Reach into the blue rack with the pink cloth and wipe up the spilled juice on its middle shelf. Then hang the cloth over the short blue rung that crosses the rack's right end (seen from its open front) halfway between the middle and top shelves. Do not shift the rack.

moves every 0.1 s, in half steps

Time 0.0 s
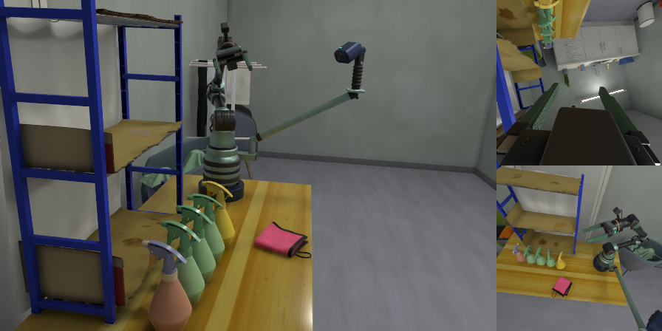C517 R490520556518531407595471509080

hold
R503510497504502494500
R510524493508502483500
R518542487515504469500
R525558482521508458500
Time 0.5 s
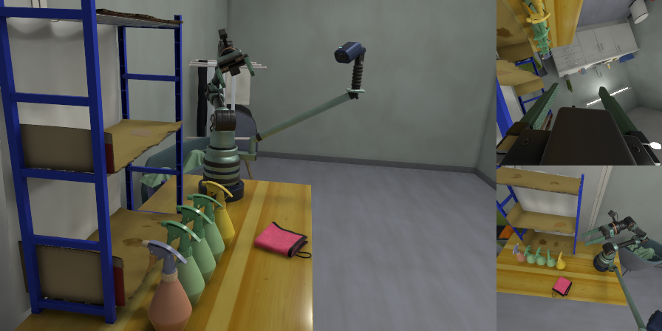C517 R493527553521536409589455503080

R528568479527512453500
R528570479529514452500
R529568481532516455500
R529564481535518460500
R527562481538520463500
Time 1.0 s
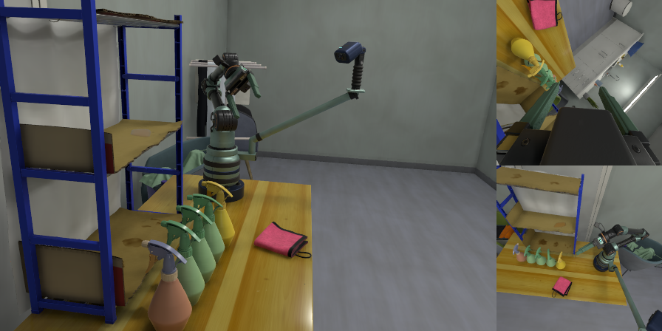C517 R501546547526552419561426473080

R527562481539522465500
R527564481538524468500
R529564481538528468500
R529566481536530468500
R529566481534532469497
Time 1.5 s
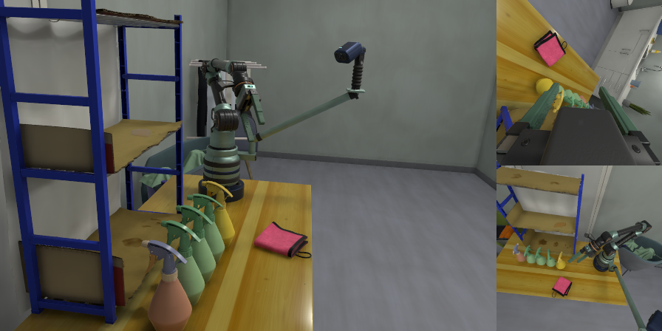C517 R508561542526569432530428438080

R529566481533536470500
R529564481530538469500
R530564480527538468500
R531562482524540470500
R531564482524542470500
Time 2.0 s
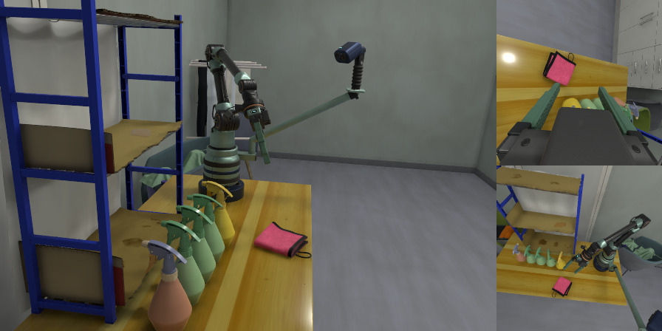C517 R516580536526579444484446417077

R531568482521542469500
R530568480518544468500
R530570480517544469500
R530578478517544469500
R526586475515544469500
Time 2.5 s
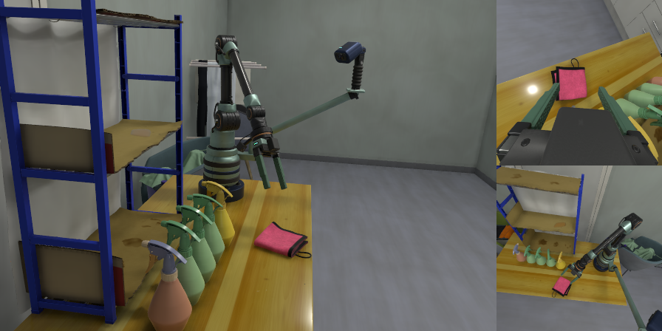C517 R525602529528581448434477429077

R524588476514540472500
R521586478512534477500
R514582478512528482500
R509574481509524485500
R507556486504516489500
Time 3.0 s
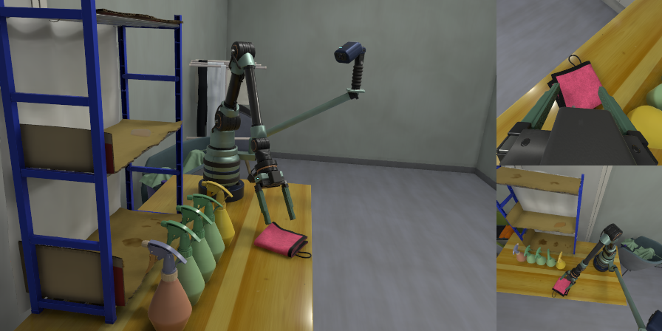C517 R529623523528581449414496448077

R505538491504510494500
R502520495503506497500
R499508498
hold
hold
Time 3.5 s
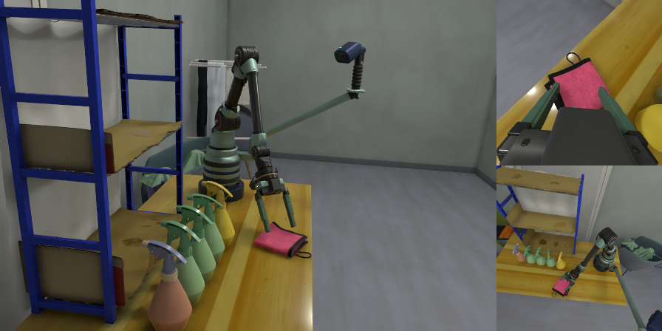C517 R529629522528581448412500453077

R500500500
R501508497
R501520497
R501532497
R501536497
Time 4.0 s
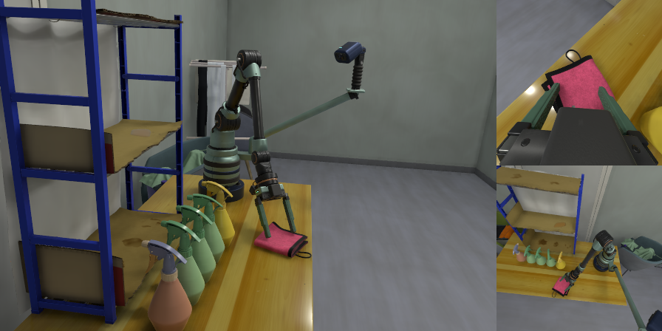C517 R530634521528581449412500453077

R500524500
R500510500500500500497
R500506500500500500496
R500506500500500500508
R499506503500500500503
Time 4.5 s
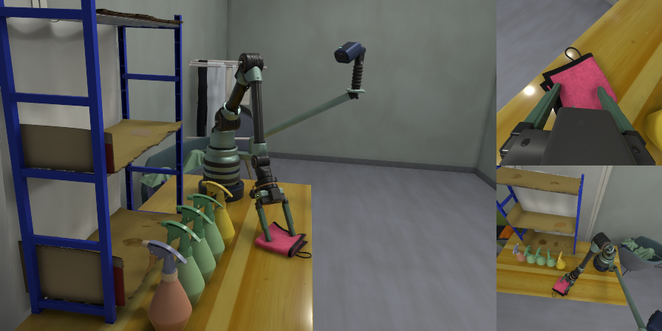C517 R530636521528581448412500453076

R499506503500500500490
hold
R499508503503500501500
R499508503503500501497
hold
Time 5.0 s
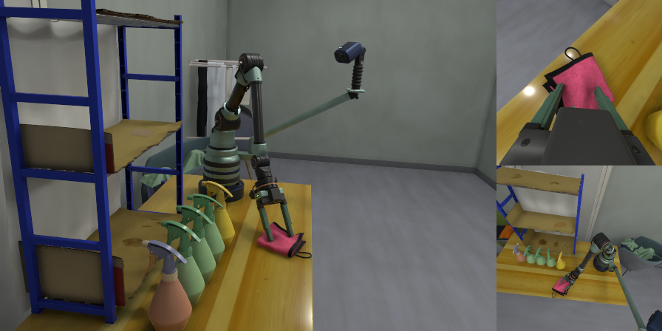C517 R530636521528580448412500453061

hold
R499508503503500501490
R499508503503500501490
R499506503503500501495
hold
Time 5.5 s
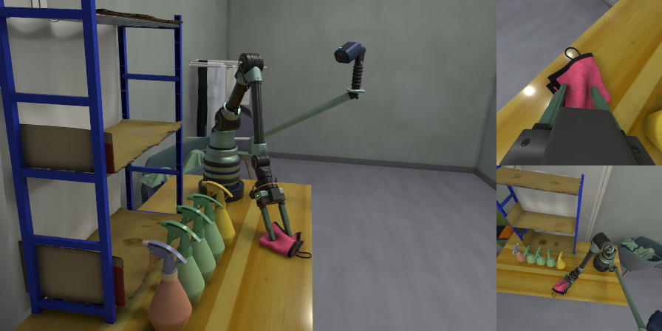C517 R530636520528581448412500453047

R500508504501500502490
R500508504501500502490
R500508504503500501496
hold
R499508503503500501490
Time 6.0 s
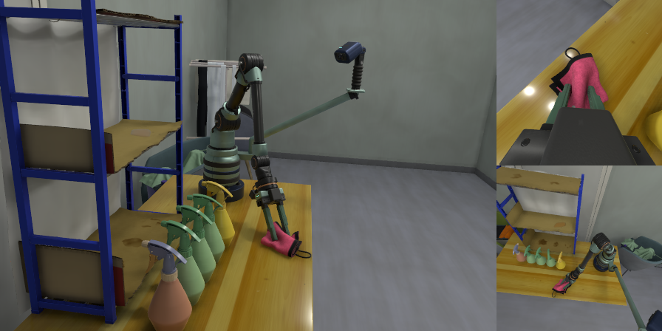C517 R530636520528580448412500453025

R499508503503500501490
R500508504503500501494
hold
R497508503503500501490
hold
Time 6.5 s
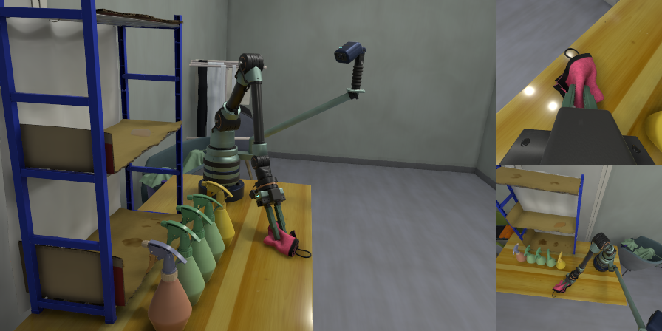C517 R530636520528580448412500453015

hold
hold
hold
R498508505503500501490
hold
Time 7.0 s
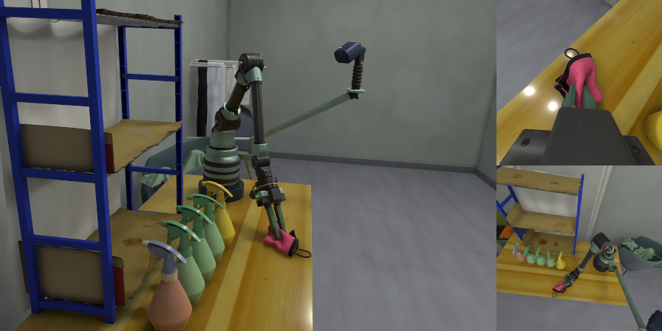C517 R530636520528580448412500453013

R497508503503500501496
R497508503503500501494
R497508503503500501494
hold
hold
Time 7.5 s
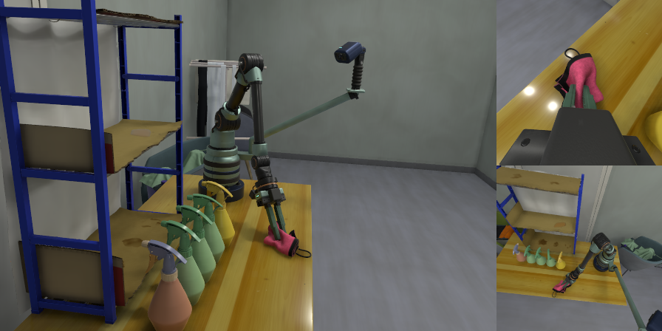C517 R530636520528580448412500452013

hold
hold
R498492505
R498474505
R497450503
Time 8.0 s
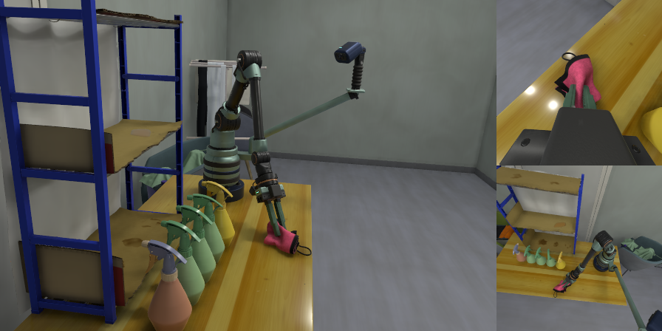C517 R530632521528581448412500452013

R497430503
R496424506
R494426507
R489426509500502500500
R483426512
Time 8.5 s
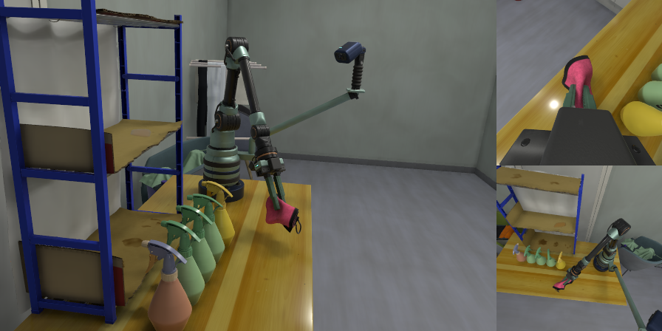C517 R528611524528581448412500453013

R479426516500504500500
R472426521500504500500
R463428525500506500500
R459428525500508500500
R451426528500510500500
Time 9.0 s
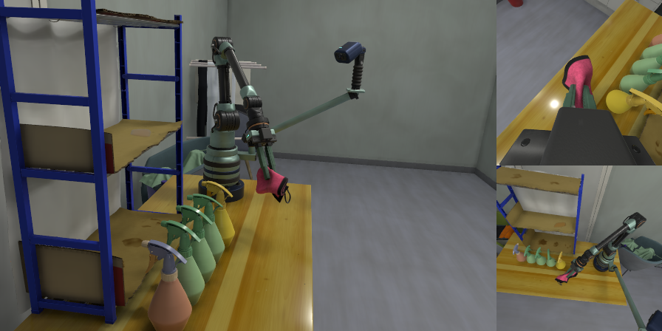C517 R519591531525581447410500457013

R446426531500512500500
R440426533500514500500
R437428535498514501500
R435426536497516499500
R432426535497518499500
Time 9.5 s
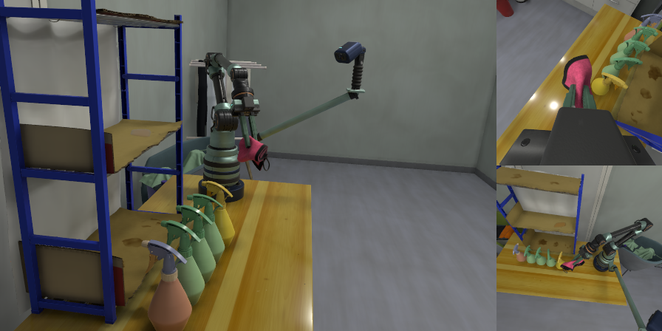C517 R505572541520580443406500467013

R432426535496520500500
R432426535493522499500
R430426535492524497500
R428426539490528498500
R423430539488530499500
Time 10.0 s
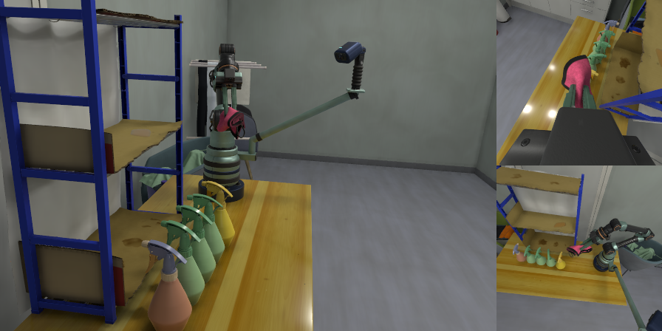C517 R486550554508574433401501489013

R419434538487534501500
R412442539487540501500
R406452540486548502500
R406470535486550502500
R405484533488550503500
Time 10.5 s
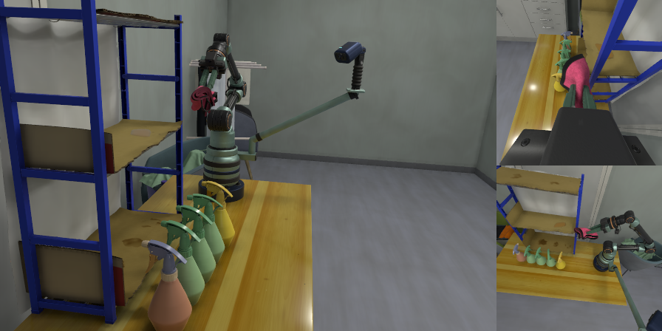C517 R464539565479565427404500528012

R404494530491552504500
R405500527492550506500
R419502521494540505500
R441502515495528504500
R467502508496516502500
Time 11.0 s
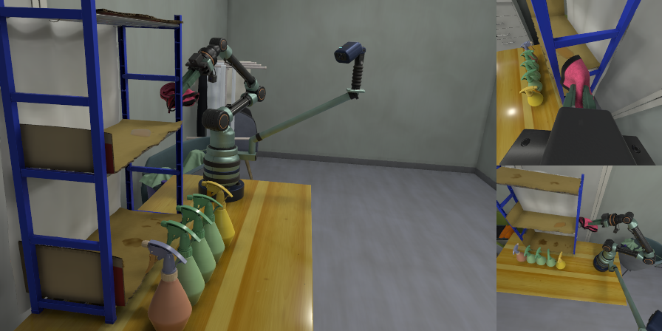C517 R446539570453560435418500558012

hold
R495498502500504500500
hold
hold
hold
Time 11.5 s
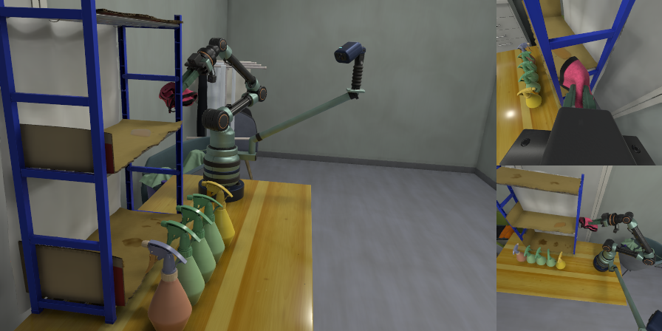C517 R445539570452559435419500559012

hold
hold
hold
hold
hold
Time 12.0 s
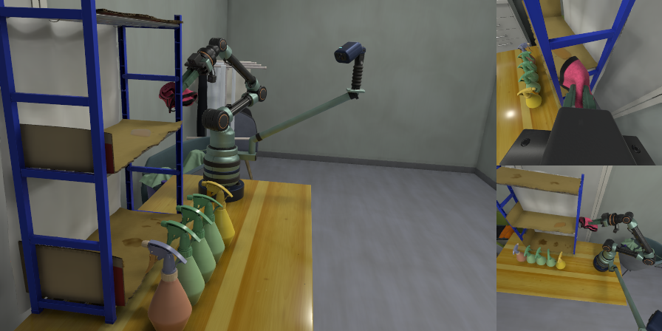C517 R445539570452559435419500559012

hold
hold
hold
hold
hold
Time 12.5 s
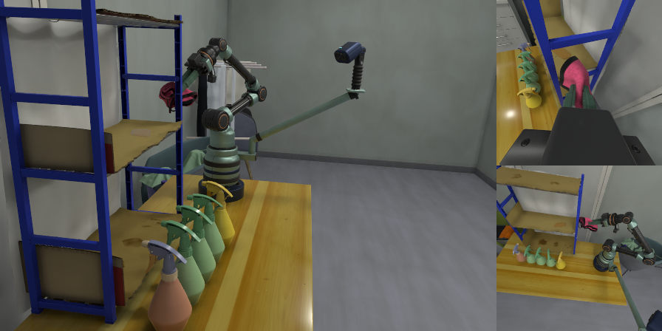C517 R445539570452559435419500559012

hold
hold
hold
hold
hold
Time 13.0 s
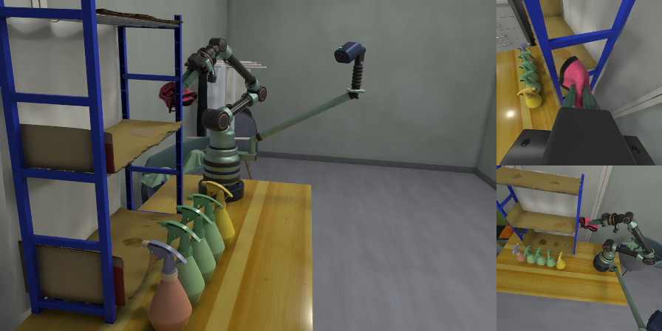C517 R445539570452559435419500559012

hold
hold
hold
hold
hold
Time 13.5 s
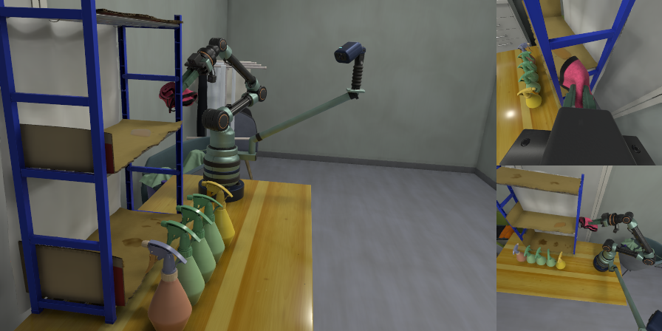C517 R445539570452559435419500559012

hold
hold
hold
hold
R489502490499502503500
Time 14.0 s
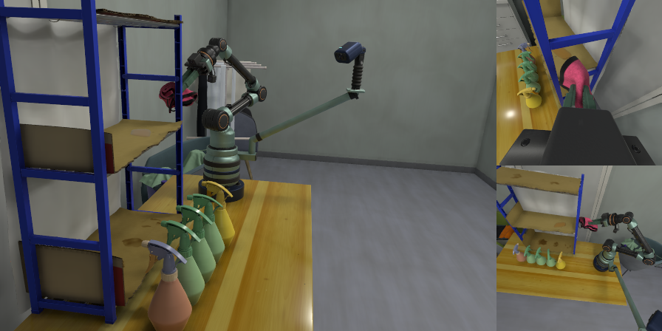C517 R445539570452559435419500559012

R480504476498500505500
R471506460499498507500
R465508452500496511500
R462512449501496513500
R462514449500496511500
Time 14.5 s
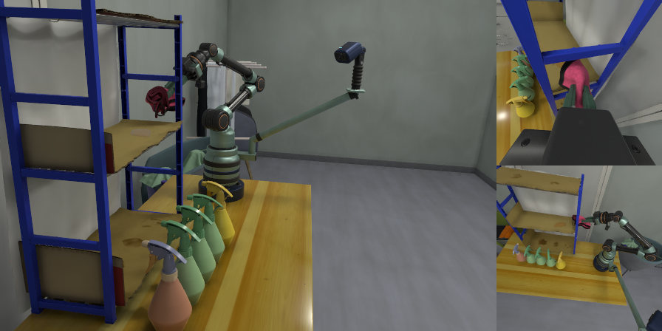C517 R436541557451556433417494555012

R463516451501496513500
R466520454502494514500
R469522459499494513500
R472524462499496513500
R475522468500494515500
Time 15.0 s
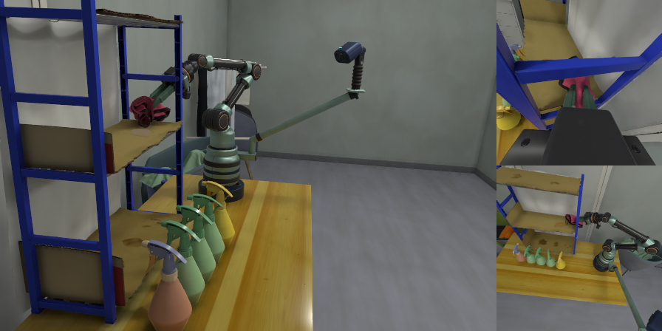C517 R427547545450551430415484550012

R478520470500494515500
R481518473499496512500
R482518475500498509500
R486514478499498507500
R487512480
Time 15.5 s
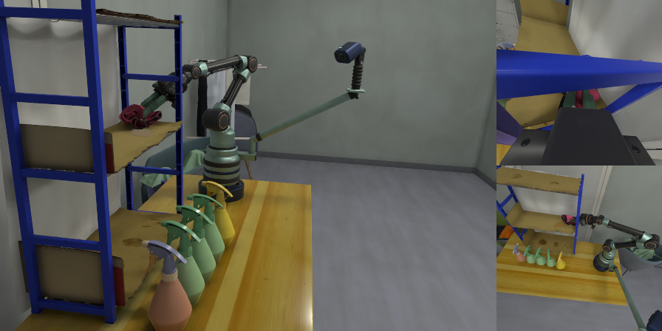C517 R423551538448546428415478547012

R489512481499498503500
R490510483
R492508488499500503500
R494506492
hold
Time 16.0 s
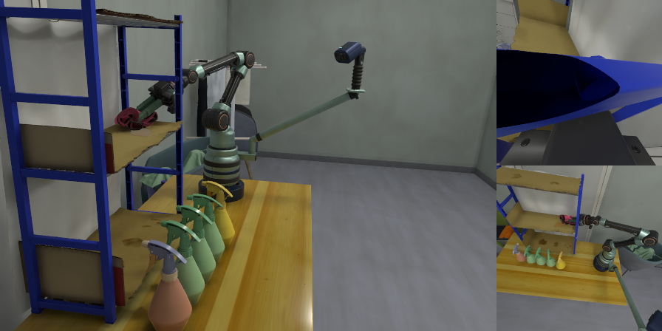C517 R420553534448544427415478547012

hold
hold
R501504502501500502511
R501504502503500501539
R503504503
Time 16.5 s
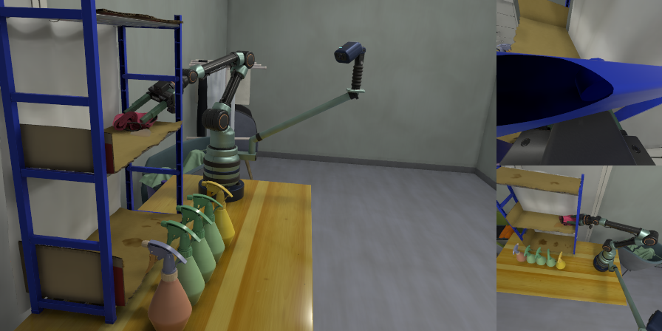C517 R420553534448544427415477547051

R504506505504498500504
R505506506504498500500
R506506508506498499500
R506506508
R506504508504498500500
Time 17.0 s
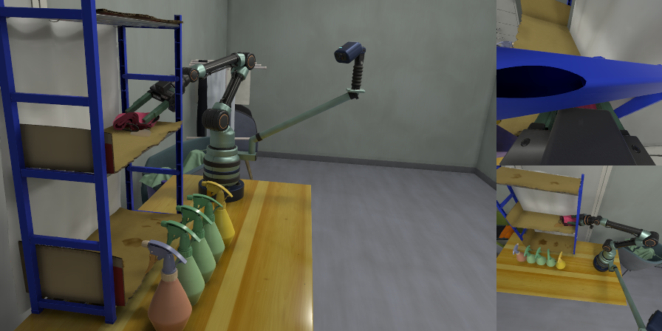C517 R422553535448545427414476546054

R506502508
R507498510505498502503
R508494512
R508490514
R509488516503500501500
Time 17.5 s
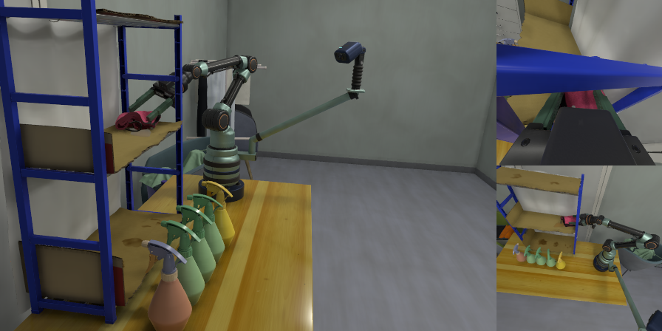C517 R424551539449546428414474544057

R509486516
R512484517503500501500
R512484517502500499497
R509486511
R508488508
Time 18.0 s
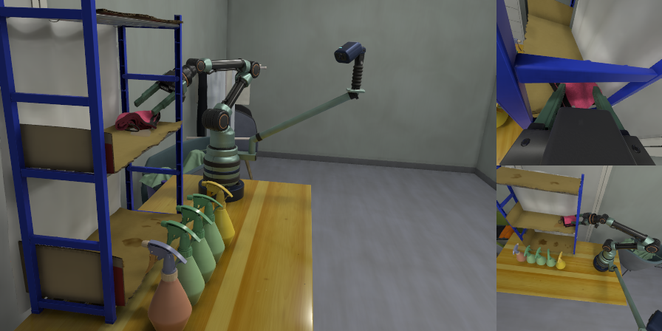C517 R427547543449547428414473544054

hold
hold
hold
hold
hold
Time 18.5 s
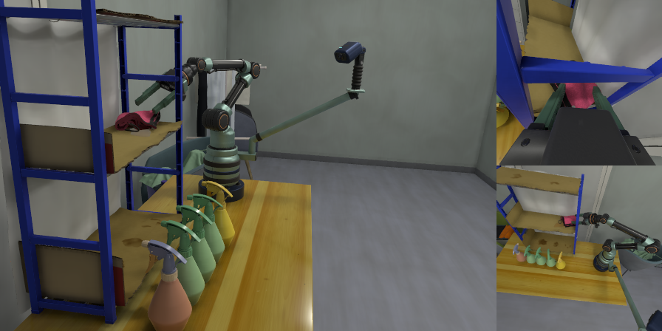C517 R427546543449547428414474543054

hold
R495498502502502499495
R487498506502504499483
R482498508501508497500
R475498509502510495488
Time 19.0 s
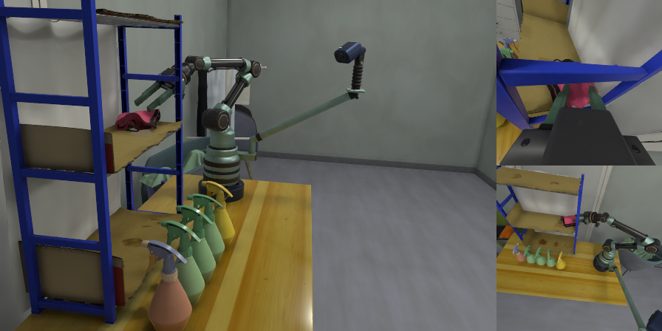C517 R424546544447549431415475547025

R474500505503508497500
R475506502501508497500
R482514499
R492518497
R498516496498500501500
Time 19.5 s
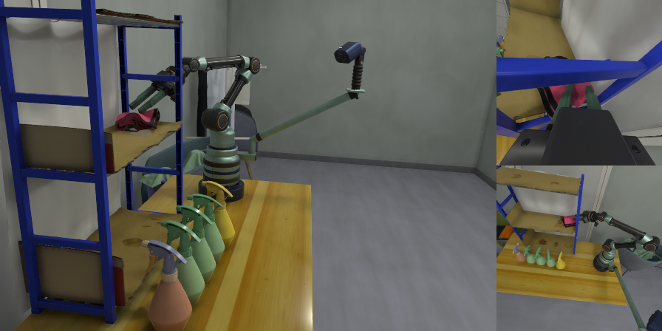C517 R419549544445550433417476550025

R499512498498500501497
hold
hold
hold
hold
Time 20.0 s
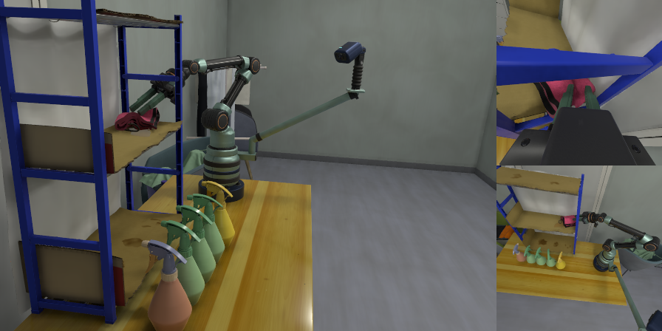C517 R419550544445550433417476550022

hold
R500502500
R500506500
R500510500
R500512500
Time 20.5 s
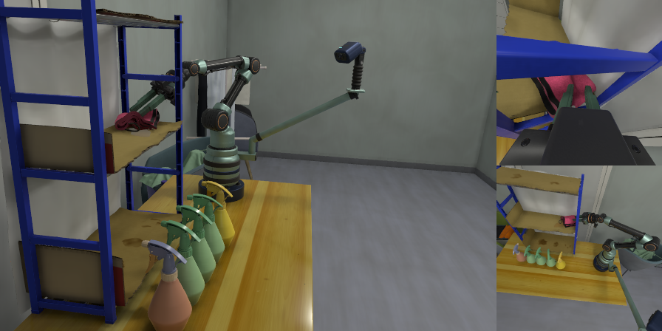C517 R419552544445550433417476550022

R500510500
R500510500
R500510500502500499500
R501512502504500498500
R500500500500500500500
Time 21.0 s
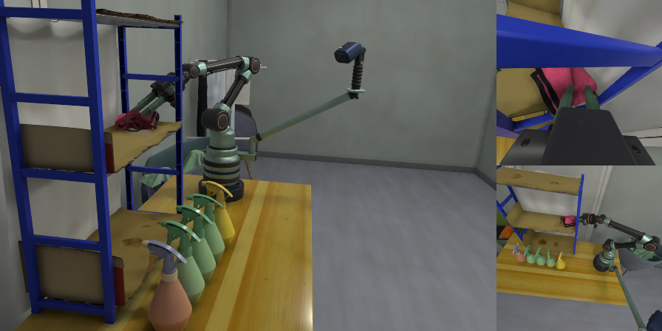C517 R419553544445550433417476550022

R500498500502500499500
hold
hold
hold
hold
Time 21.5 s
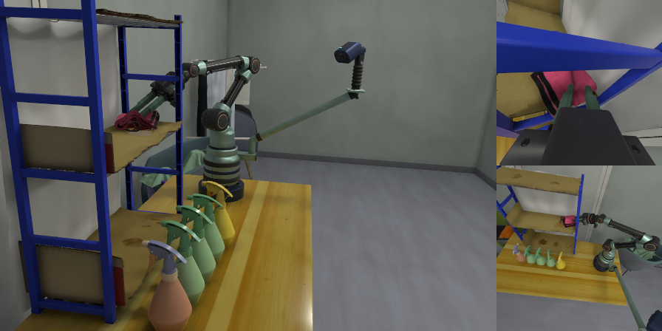C517 R419553544445550433417476550022

R502502499502500499503
R502502495500498500506
R504502489
R503502488498496501506
R503500488
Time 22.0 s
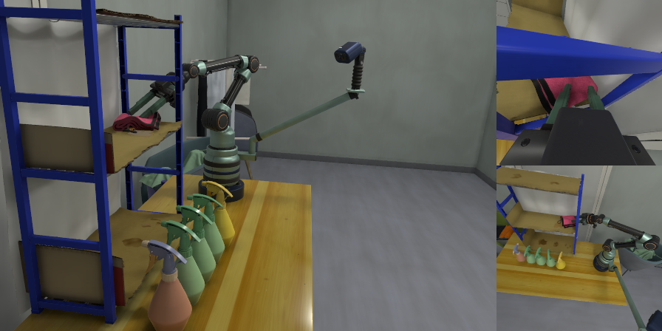C517 R420553542446550432416476549033

R502502486496496502506
R500500485
R499500487496498502506
R499500487496500500500
R500502485496500500507
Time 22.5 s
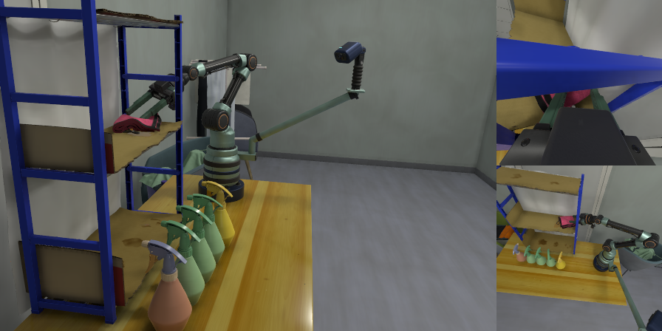C517 R420552538447547429416477548052

R500500485496500500500
R498500486495500498511
R496502486493502499500
R496502486493502499510
R494502487492502497500
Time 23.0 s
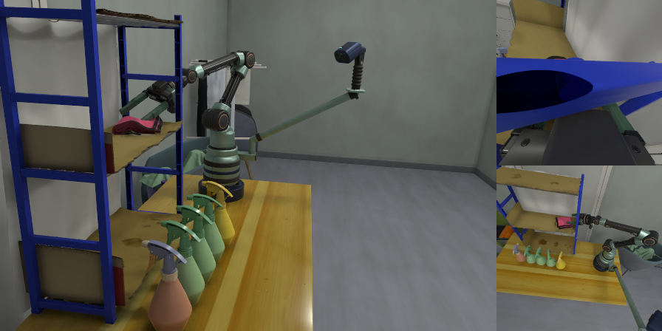C517 R419552534447543427416481550072

R494502487492502497506
R494502487
R495502489496500500500
R497502488495500502500
R498502486
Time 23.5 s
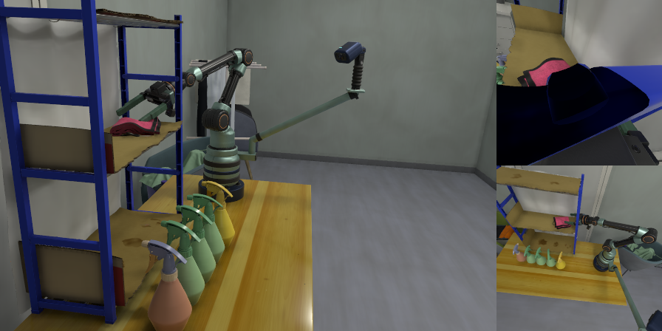C517 R418552531447539425416485552078

R498502486496498502500
R499502487497498503500
R499500487498498505500
R499500487498496505500
R498500486499496507500
